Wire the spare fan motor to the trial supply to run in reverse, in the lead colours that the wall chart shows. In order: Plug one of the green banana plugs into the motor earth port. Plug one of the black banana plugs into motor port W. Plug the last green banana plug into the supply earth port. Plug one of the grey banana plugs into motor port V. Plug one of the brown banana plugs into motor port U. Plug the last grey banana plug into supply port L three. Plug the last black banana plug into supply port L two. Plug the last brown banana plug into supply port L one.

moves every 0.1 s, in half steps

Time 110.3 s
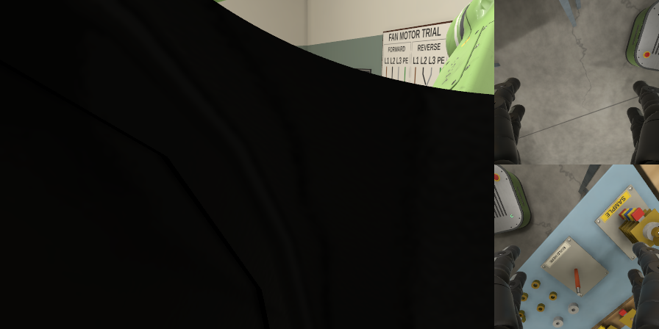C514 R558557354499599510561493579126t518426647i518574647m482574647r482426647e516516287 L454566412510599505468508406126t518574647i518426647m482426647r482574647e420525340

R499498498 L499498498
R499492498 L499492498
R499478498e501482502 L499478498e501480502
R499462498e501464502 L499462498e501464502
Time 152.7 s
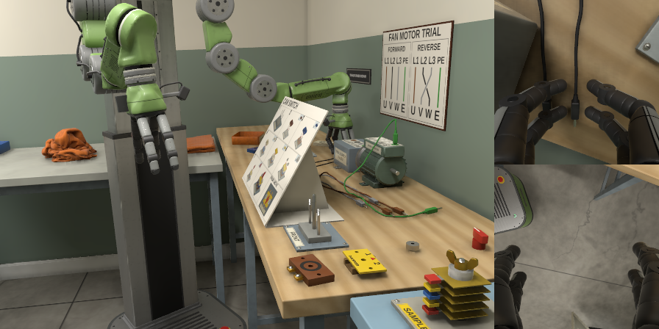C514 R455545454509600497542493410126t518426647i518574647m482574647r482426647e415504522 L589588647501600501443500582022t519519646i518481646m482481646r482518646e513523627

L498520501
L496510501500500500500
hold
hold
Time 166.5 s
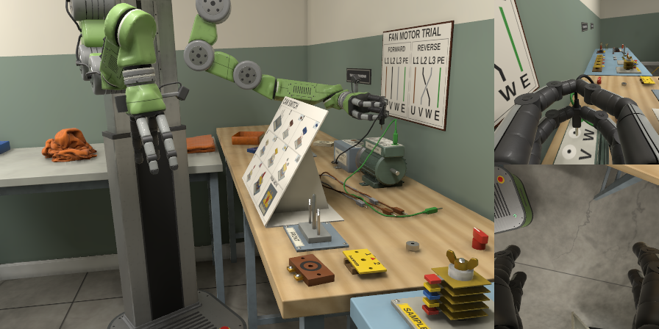C514 R454545454509600497542493410126t518426647i518574647m482574647r482426647e415504522 L600539558539507408408509461000t518503646i518494646m482490646r482511646e502512617

L527532475480478510500
L515520489488488504500
L503508498496494501500
hold
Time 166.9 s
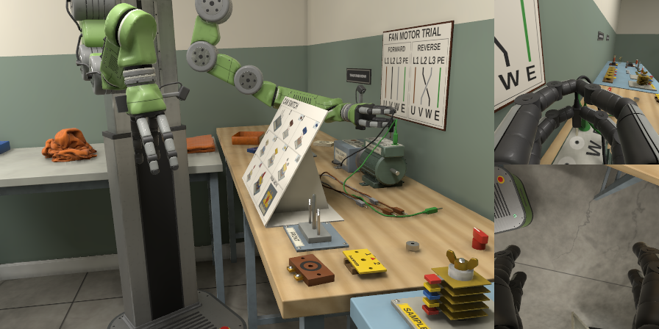C514 R455545454509600497542493410126t518426647i518574647m482574647r482426647e415504522 L604543555548499412412500452000t518503646i518494646m482490646r482511646e502515615

hold
L498498501500500500500
hold
hold
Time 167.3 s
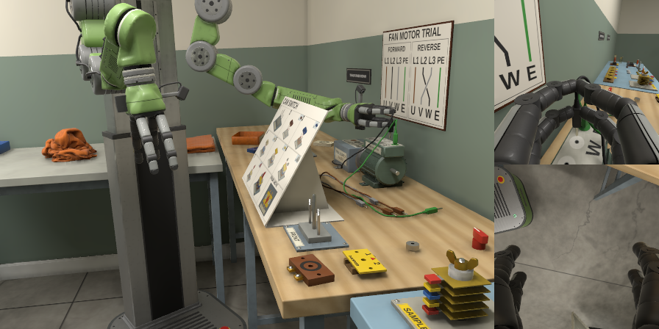C514 R454545454509599497542493410126t518426647i518574647m482574647r482426647e415504522 L604543555549500413413500451000t518503646i518494646m482490646r482511646e502515615

hold
hold
hold
hold
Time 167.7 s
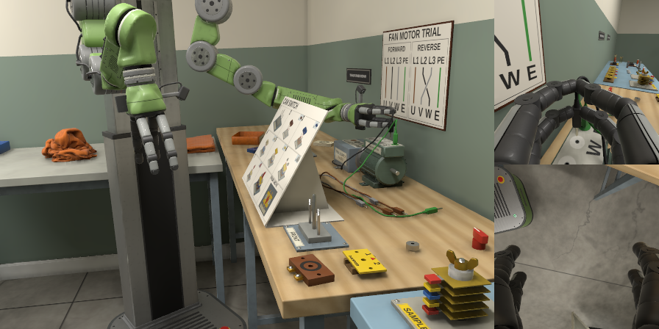C514 R454545454509600497542493410126t518426647i518574647m482574647r482426647e415504522 L604543555549500413413500451000t518503646i518494646m482490646r482511646e502515615

hold
hold
hold
hold
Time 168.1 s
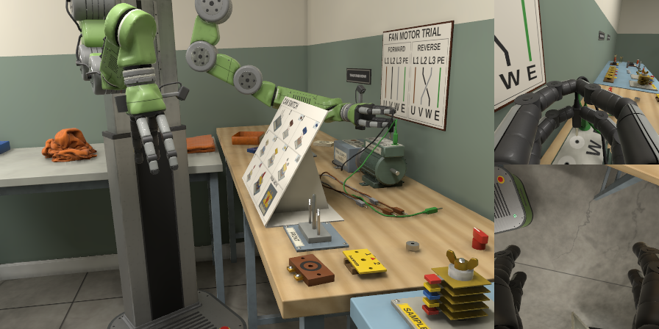C514 R454545454509600497542493410126t518426647i518574647m482574647r482426647e415504522 L604543555549500413413500451000t518503646i518494646m482490646r482511646e502515615

hold
hold
hold
hold
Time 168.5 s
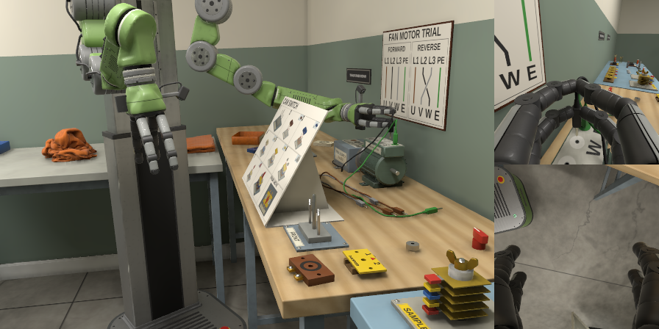C514 R454545454509600497542493410126t518426647i518574647m482574647r482426647e415504522 L604543555549500413413500451000t518503646i518494646m482490646r482511646e502515615

L498502497502500499500
L496508495502500496500
L496512495
L497514500
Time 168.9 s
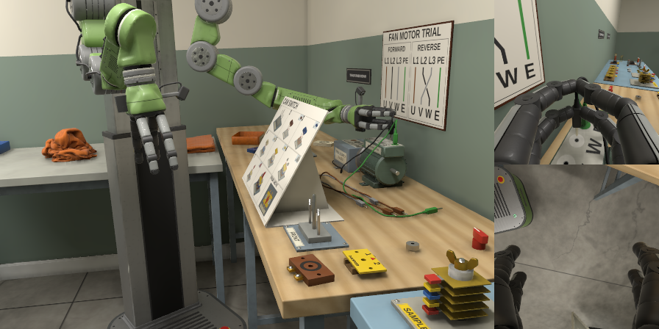C514 R454545454509600497542493410126t518426647i518574647m482574647r482426647e415504522 L604545554549500413413502451000t518503646i518494646m482490646r482511646e503515615

L497514502
L497514502
L495516504
L495518504
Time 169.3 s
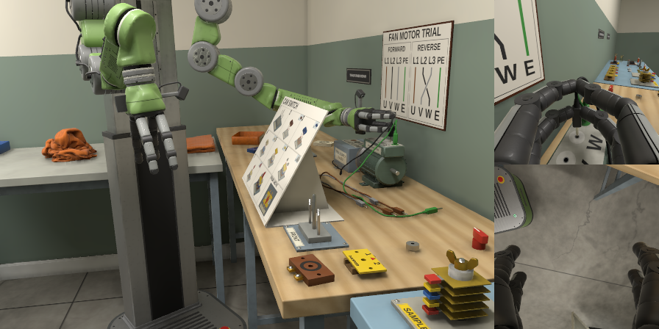C514 R454545454510599497542493410126t518426647i518574647m482574647r482426647e415504522 L604546555549499413413503451000t518503646i518494646m482490646r482511646e503516615

L497518502
hold
hold
L497510500
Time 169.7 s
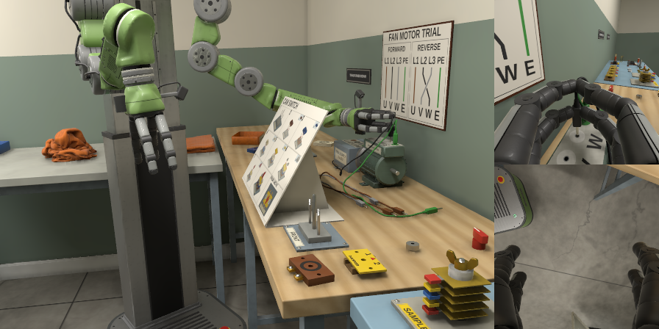C514 R454545454510599497542493410126t518426647i518574647m482574647r482426647e415504522 L604546555549499413413503451000t518503646i518494646m482490646r482511646e504516615

L496504501
L497498502
L496496505
L496496505
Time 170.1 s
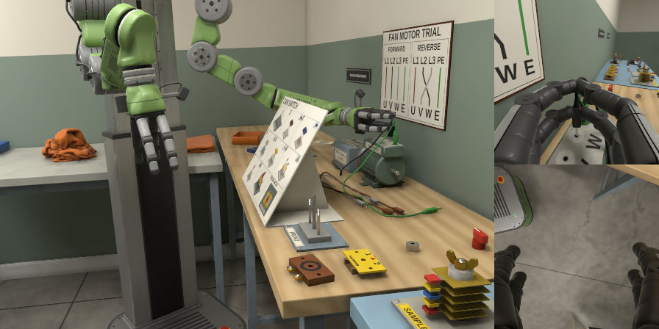C514 R455545454509600497542493410126t518426647i518574647m482574647r482426647e415504522 L604546555549500413413502451000t518503646i518494646m482490646r482511646e502516615

hold
L495498504
L497502502
L498506501
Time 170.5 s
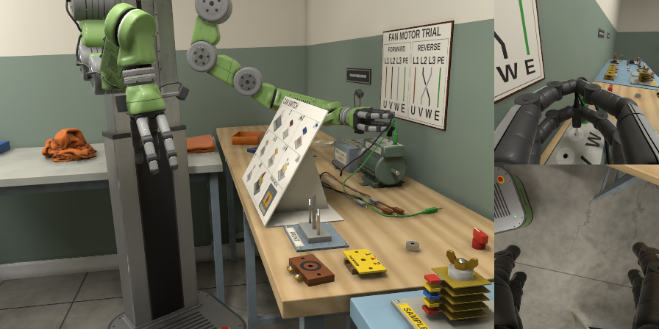C514 R454545454509599497542493410126t518426647i518574647m482574647r482426647e415504522 L604546555549500413413502451000t518503646i518494646m482490646r482511646e502516615

L498510501
L497512500
L498510501
hold
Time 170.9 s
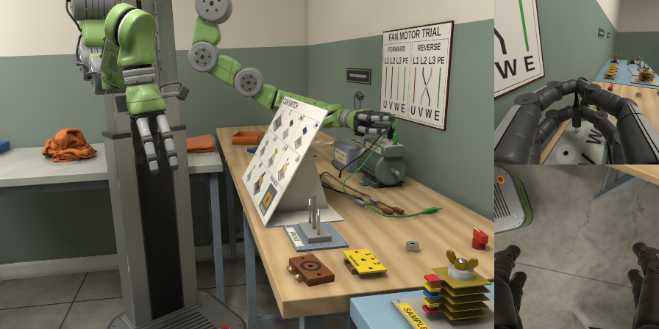C514 R454545454509600497542493410126t518426647i518574647m482574647r482426647e415504522 L604548555549500413413502451000t518503646i518494646m482490646r482511645e503517615

hold
hold
L497510500
L497518500
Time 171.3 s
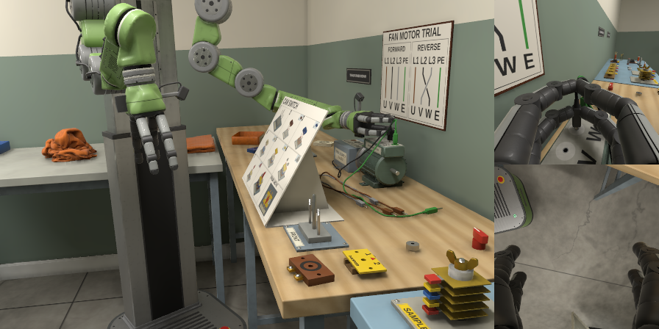C514 R454545454509599497542493410126t518426647i518574647m482574647r482426647e415504522 L604549555549500413413502451000t518503646i518494646m482490646r482511645e503517615

L498522501
L496528501
L497534500
L497534500
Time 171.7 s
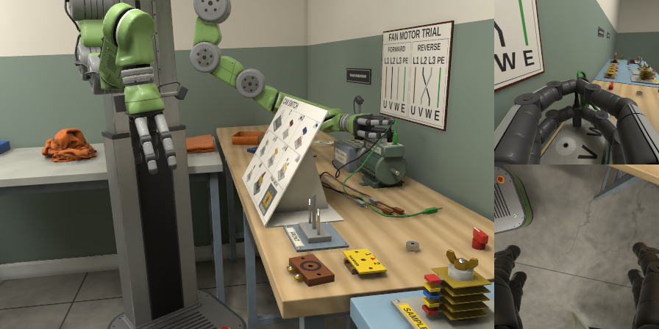C514 R454545454510599497542493410126t518426647i518574647m482574647r482426647e415504522 L604551555549498413413503451000t518503646i518494646m482491646r482511645e505518615

L497536500
L499538498
L499540498504502505500
L497536500
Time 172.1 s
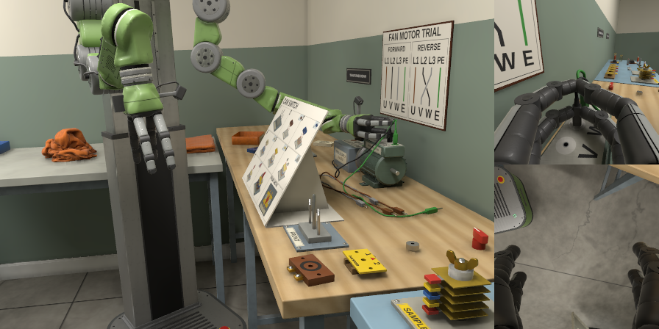C514 R453545454510599497542493410126t518426647i518574647m482574647r482426647e415504522 L604551555548497412412504452000t519503646i518495646m482491646r482511646e506518615

L497520500
L497506500
Re500502500 L498504501e493490500
hold
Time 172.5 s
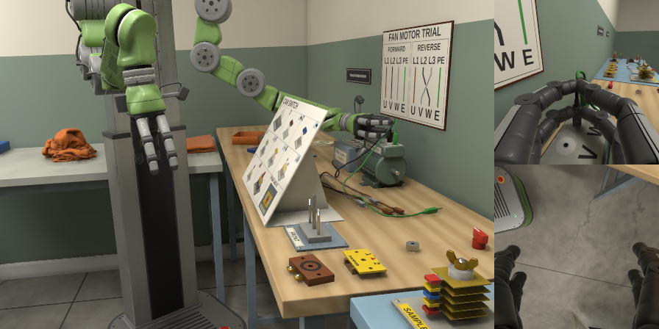C514 R454545454509600497542493410126t518426647i518574647m482574647r482426647e415504522 L604551555548499412412503452000t519504646i518495646m482491646r482511646e505517615

hold
hold
Lt500477484i500536474m500536476r500465477
Lt500510499i500498498m500498497r500504498
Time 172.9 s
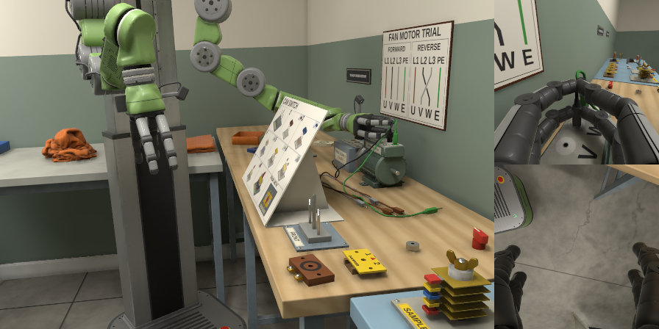C514 R454545454509599497542493410126t518426647i518574647m482574647r482426647e415504522 L604551555548500412412503452000t519504646i518495646m482490646r482511646e505517615

Lt500530504i500482504m500491498r500509498
Lt500538506i500477507m500490498r500510498
Lt500538503i500477506m500489499r500512499
Lt500537497i500476503m500492502r500505502
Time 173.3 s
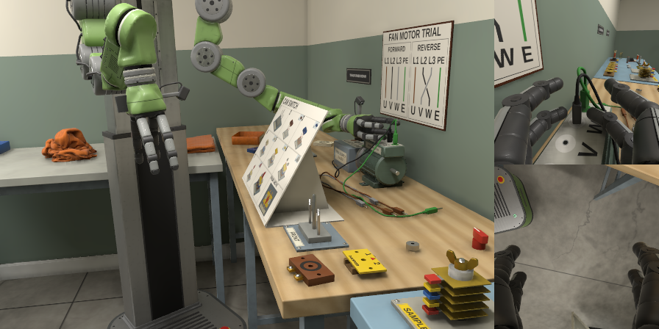C514 R455545454509600497542493410126t518426647i518574647m482574647r482426647e415504522 L604552555548500412412502452055t519545651i518474651m482480643r482522644e505517615

Lt500526496i500477501m500498503r500500503
Lt500516497i500477500m500501503r500497503
Li500480497m500503501
Li500483496r500498500
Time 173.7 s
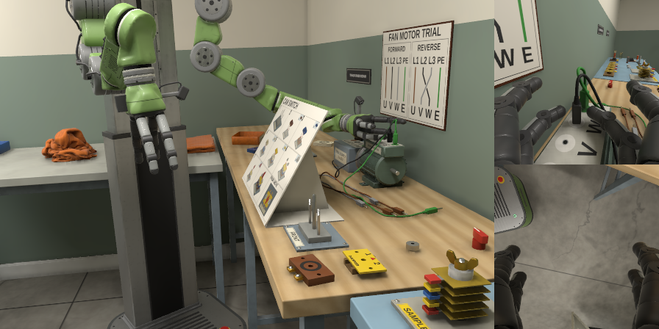C514 R454545454509599497542493410126t518426647i518574647m482574647r482426647e415504522 L604552555548500412412503452100t519566647i518450651m482479646r482521647e505517615

Li500484495
Lm500501500r500499500
L495498504t500491500i500497498r500499500
L489494515t500482499i500506499
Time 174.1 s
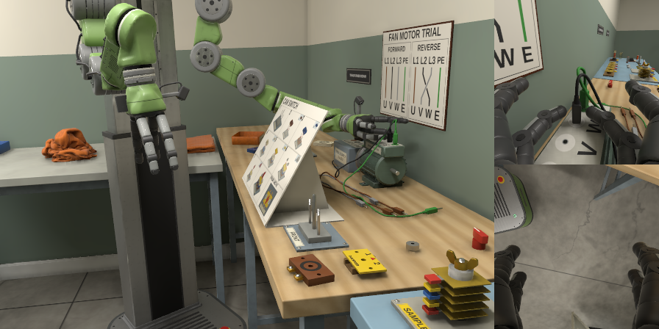C514 R455545454509600497542493410126t518426647i518574647m482574647r482426647e415504522 L603552556548500412412502452109t519562647i518437647m482480646r482520646e505517615

L481492531t500479499i500512500
L473488547t500482499i500512500
L467486554502500499500t500486500i500512500
L474484539514506492500t500487500i500512500
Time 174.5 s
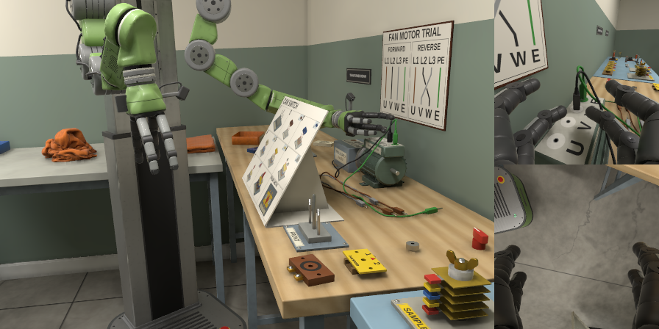C514 R454545454509600497542493410126t518426647i518574647m482574647r482426647e415504522 L598550565548501412412504452072t519539646i518451647m482480646r482520646e498517617

L484484519527514483500t500488500i500512500
L491480504536520478500t500488500i500512500
L492478499541522475500t500488500i500512500
L491474494541522475500t500489500i500512500
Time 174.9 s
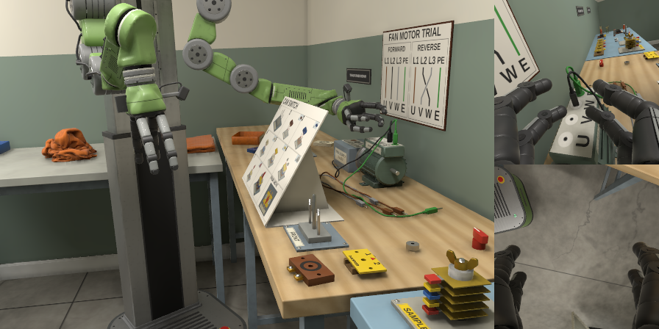C514 R455545454509600497542493410126t518426647i518574647m482574647r482426647e415504522 L596546566537519409410530469043t519524646i518465647m482480646r482519646e498514618

L490472493541520475500t500495500i500512500
L490470490541520475500t500497500i500512500
L489472488541520475500i500502500m500501500r500498500
L491472487542522476500t500493498i500508498m500511497r500489497
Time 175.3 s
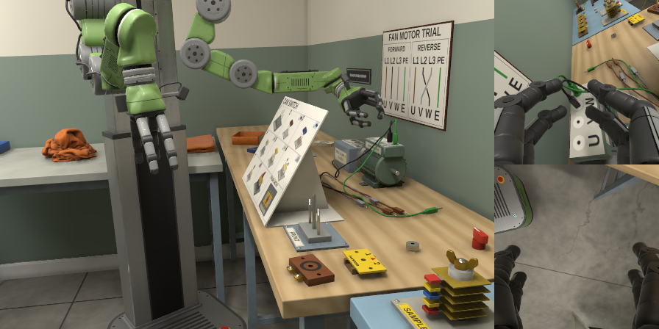C514 R454545454509600497542493410126t518426647i518574647m482574647r482426647e415504522 L594542564530537412413549491028t519520646i518476647m482481646r482519646e498510617

L492474486542522476500t500499500i500502500m500501500r500499500
L493474483541520475500i500505500r500502500
L493476483541520475500t500501501i500500501m500497501r500503501
L493476483541520475500t500502501i500503501m500497501r500503501e509492486
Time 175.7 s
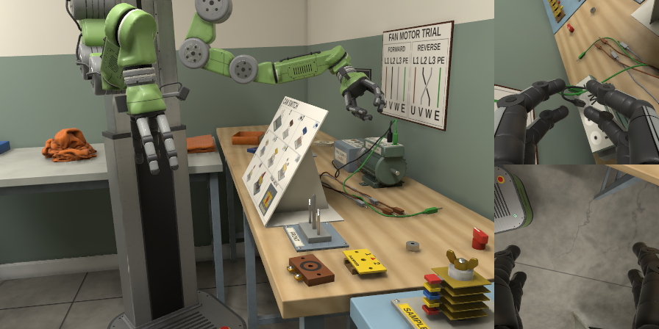C514 R455545454509600497542493410126t518426647i518574647m482574647r482426647e415504522 L592537560526560425426563525023t519518646i518479647m482483646r482517646e499506615

L493478483541520478500i500502500e511500485
Re500494500 L493480483542520476500t500501500e511500482
L494480485542520476500
L495484486541522475500
